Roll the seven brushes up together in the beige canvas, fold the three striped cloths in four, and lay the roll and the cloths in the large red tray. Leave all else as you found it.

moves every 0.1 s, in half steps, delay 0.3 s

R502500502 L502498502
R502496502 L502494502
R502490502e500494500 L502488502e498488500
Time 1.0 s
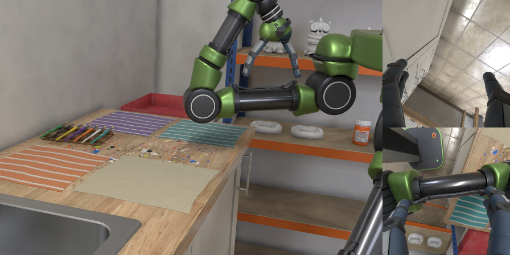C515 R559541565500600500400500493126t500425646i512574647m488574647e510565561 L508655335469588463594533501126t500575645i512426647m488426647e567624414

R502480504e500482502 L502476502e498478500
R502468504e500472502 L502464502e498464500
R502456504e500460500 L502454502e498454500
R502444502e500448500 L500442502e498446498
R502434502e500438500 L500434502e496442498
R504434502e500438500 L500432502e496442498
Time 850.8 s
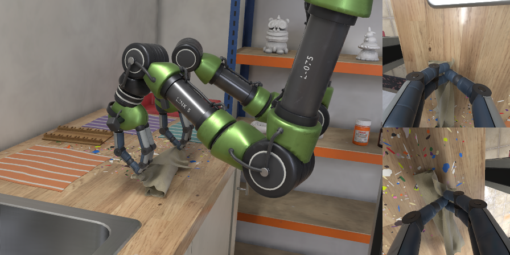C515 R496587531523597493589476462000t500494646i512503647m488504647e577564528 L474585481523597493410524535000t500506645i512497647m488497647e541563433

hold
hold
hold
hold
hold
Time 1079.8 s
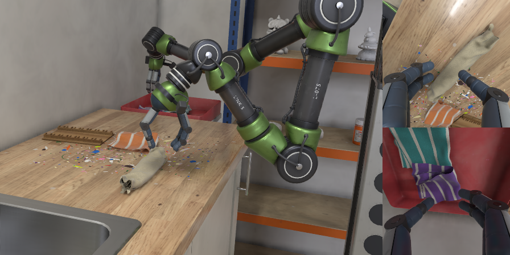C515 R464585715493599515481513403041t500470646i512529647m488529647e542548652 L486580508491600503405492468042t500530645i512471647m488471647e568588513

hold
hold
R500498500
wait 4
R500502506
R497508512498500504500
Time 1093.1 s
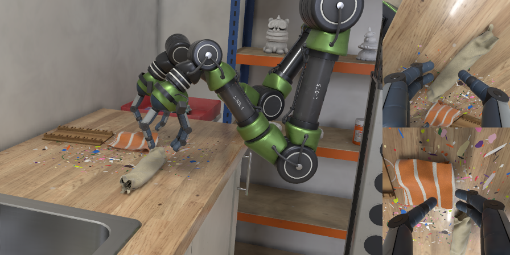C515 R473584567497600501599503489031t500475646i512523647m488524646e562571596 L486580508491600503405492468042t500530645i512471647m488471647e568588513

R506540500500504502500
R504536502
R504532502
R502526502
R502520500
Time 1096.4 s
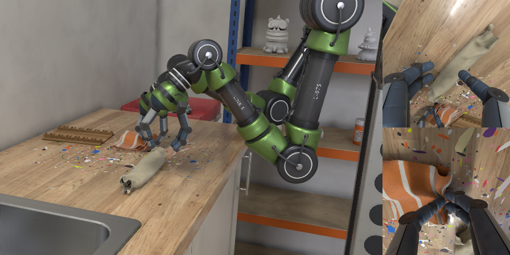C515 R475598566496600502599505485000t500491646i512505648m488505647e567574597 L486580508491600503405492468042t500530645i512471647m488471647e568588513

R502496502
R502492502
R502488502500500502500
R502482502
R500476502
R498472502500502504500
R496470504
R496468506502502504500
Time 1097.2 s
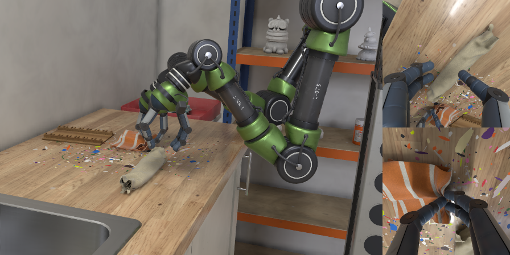C515 R474597566495600502599505485000t500492645i512505648m488504646e567574597 L486580508491600503405492468042t500530645i512471647m488471647e568588513

R493462509502502504500
R491458509502504504500
R489454511500504506500
R491452513500506506500
R491450517500508506500
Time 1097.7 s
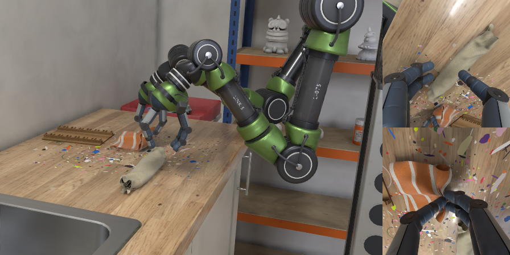C515 R473590567493600503598508483000t500492645i512505648m488504646e565573596 L486580508491600503405492468042t500530645i512471647m488471647e568588513

R493448522500510506500
R494446528500512506500
R496446534500512506500
R498450536500514504500
R501452538500514504500
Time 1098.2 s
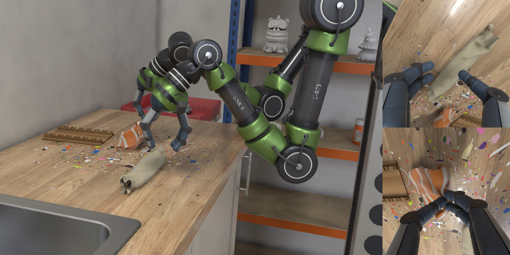C515 R471581570489599503597511479000t500492645i512505648m488504646e562571596 L486580508491600503405492468042t500530645i512471647m488471647e568588513

R501456540500514502500
R503458540500514502500
R505464540500514500500
R507470538500514500500
R506474536500512500500
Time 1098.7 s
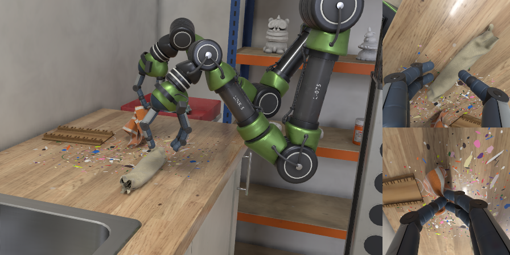C515 R470571577486599505594515470000t500492645i512505648m488504646e559569596 L486580508491600503405492468042t500530645i512471647m488471647e568588513

R506478534502510500500
R506480532502508500500
R506484528500508500500
R506486524500508500500
R505488520
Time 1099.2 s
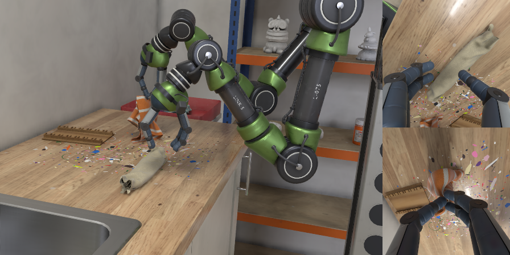C515 R470565585487599506591515461000t500492645i512505648m488504646e556567598 L486580508491600503405492468042t500530645i512471647m488471647e568588513

R505492514500504500500
hold
hold
hold
hold
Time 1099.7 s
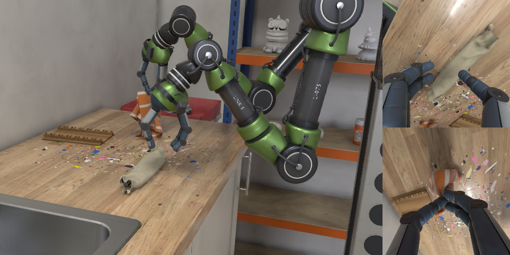C515 R471563589487599507589515457000t500492645i512505648m488504646e555567599 L486580508491600503405492468042t500530645i512471647m488471647e568588513

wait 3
R501496508500500502500
R499494512500498502500
R497494520
R496492524500496502500
R494492530500496502500
R490490535502494504500
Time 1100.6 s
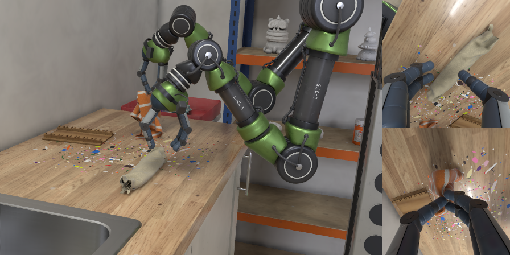C515 R471562590487599507589515457000t500492645i512505648m488504646e555567599 L486580508491600503405492468042t500530645i512471647m488471647e568588513

R489490541502494504500
R487492547502492504500
R485494551500492504500
R486494553500492504500
R486496555502492506500
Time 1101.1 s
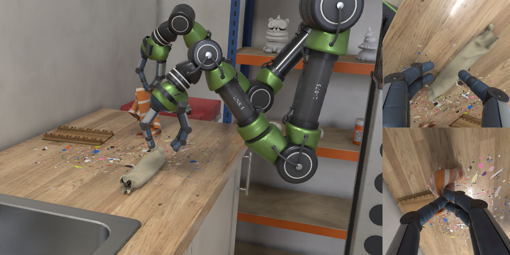C515 R469561596485599507590517460000t500492645i512505648m488504646e554567602 L486580508491600503405492468042t500530645i512471647m488471647e568588513

R486498553502492506500
R486500553503492508500
R486502553503494508500
R486504553503494508500
R487508551503496510500
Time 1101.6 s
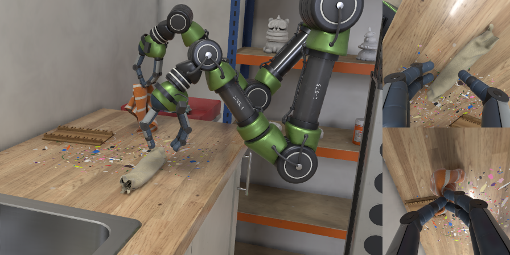C515 R465560606482598507592520466000t500492645i512505648m488504646e554568608 L486580508491600503405492468042t500530645i512471647m488471647e568588513

R497518540503496512500
R508528526505496514500
R521534509505496514500
R532538498505498512500
R538538491503500510500
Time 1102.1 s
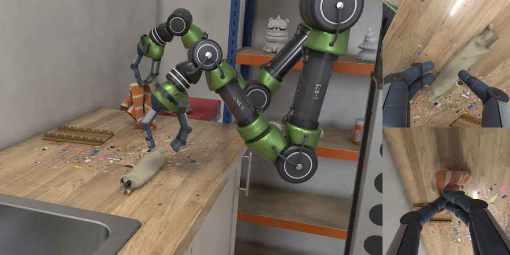C515 R462561616476597508592525469000t500492645i512505648m488504646e556570613 L486580508491600503405492468042t500530645i512471647m488471647e568588513

R541536489503500510500
R543536487
R545534487502500506500
R545534487502500506500
R545532487
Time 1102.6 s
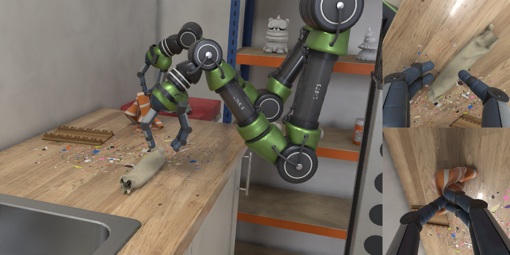C515 R467569617467594510590534472000t500492645i512505648m488504646e567577614 L486580508491600503405492468042t500530645i512471647m488471647e568588513

R547532487500500504500
R547530487500500506500
R547532487
R545532487502500504500
R545532487502500504500
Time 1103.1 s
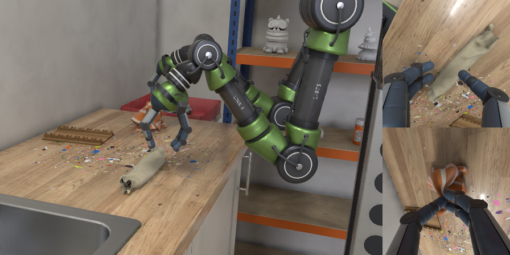C515 R475576614464593512588538473000t500492645i512505648m488504646e580583614 L486580508491600503405492468042t500530645i512471647m488471647e568588513

R545530487
R547530487
R547530489500500502500
R545530487
R543528487500500502500
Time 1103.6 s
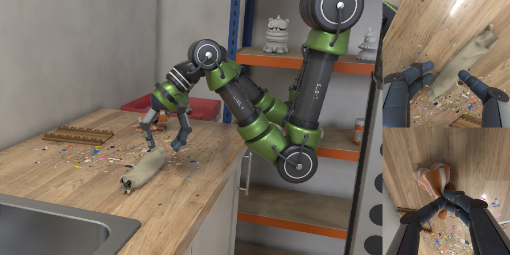C515 R484583611461591513587541473000t500492645i512505647m488504646e593587615 L486580508491600503405492468042t500530645i512471647m488471647e568588513

R539526489500500502500
R535522490
R532518492500500502500
R528516492
R522514495
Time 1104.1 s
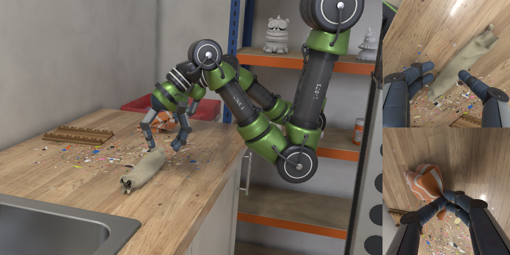C515 R493589609460591513587542473000t500492645i512505647m488504646e604588617 L486580508491600503405492468042t500530645i512471647m488471647e568588513

R516510495
hold
R506502500
hold
hold
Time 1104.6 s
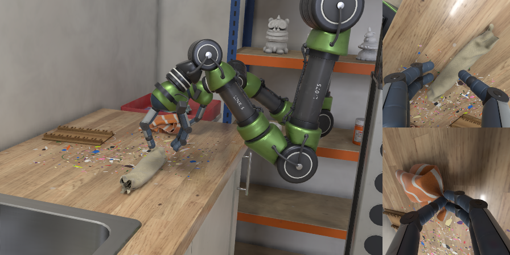C515 R498593607459590513586543473000t500492645i512505647m488504646e610589618 L486580508491600503405492468042t500530645i512471647m488471647e568588513

hold
L501494510
L497488520
L492482537
L489476549
L486470567
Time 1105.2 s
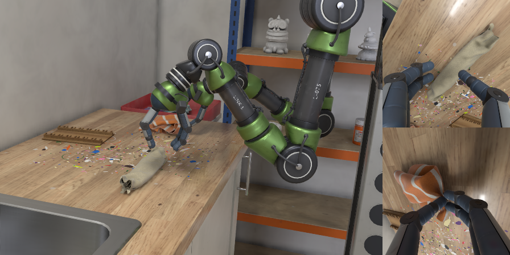C515 R499593607459590513586543473000t500492645i512505647m488504646e611589618 L486580509491600503405492468042t500530645i512471647m488471647e568588513

L481468581
L476472598
L473478608
L472486614500500496500
L470492616500500494500
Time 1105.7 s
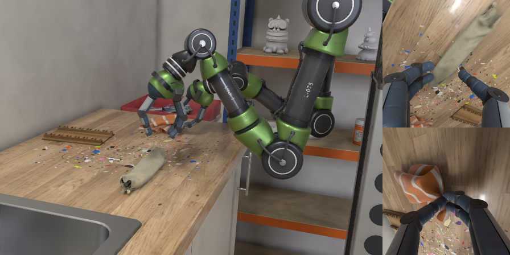C515 R499593607459590513586543473000t500492645i512505647m488504646e611589618 L483575521490600503405492468042t500530645i512471647m488471647e561587516

L470498616500500494500
L468502616498500494500
L468506616498500494500
L470510616497500492500
L471512606
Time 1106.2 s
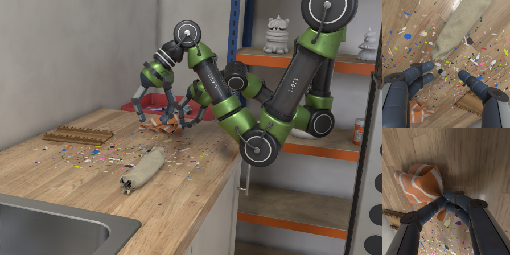C515 R499593607459590513586543473000t500492645i512505647m488504646e611589618 L476573545494600502405495468042t500530645i512471647m488471647e550583525

L474514594500500494500
L479514576
L484514561
L489510543500502498500
L494508528
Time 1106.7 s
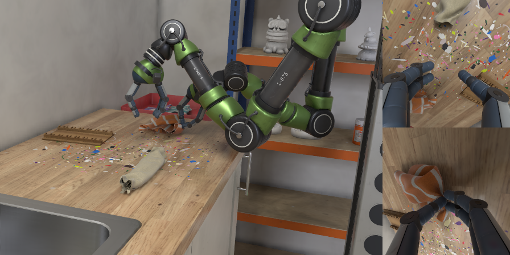C515 R499593607459590513586543473000t500492645i512505647m488504646e611589618 L470575567499600500405499468042t500530645i512471647m488471647e542578537

L497502516
L501500508502500500500
hold
hold
L502500498
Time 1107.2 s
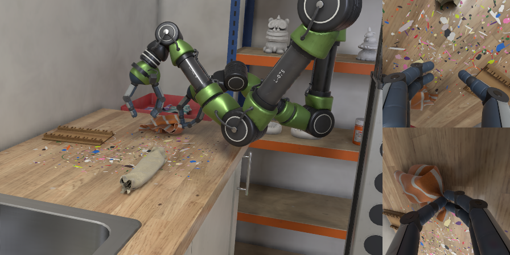C515 R499593607459590513586543473000t500492645i512505647m488504646e611589618 L468577574500600500405500469042t500530645i512471647m488471647e540575541

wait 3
L502498498
hold
hold
L497498508500502500500
L493500520
L487502539500506500500
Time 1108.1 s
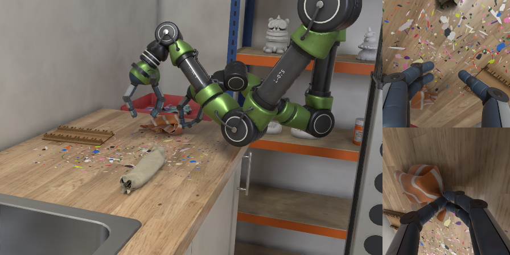C515 R499593607459590513586543473000t500492645i512505647m488504646e611589618 L468578574500600500405500469042t500530645i512471647m488471647e540575541

R502498500 L482504553500508500500
L474508568500512500500
L471512580500514502500
L470518586500514502500
L470524586500516502500
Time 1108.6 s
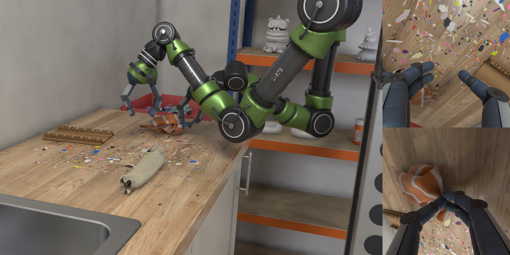C515 R499593607459590513586543473000t500492645i512505647m488504646e611589618 L465578581500600500404500472042t500530645i512471647m488471647e538574544

L471534582502516504500
L475542574502516504500
L482546561502514504500
L485542547502512504500
L490532533502508504500
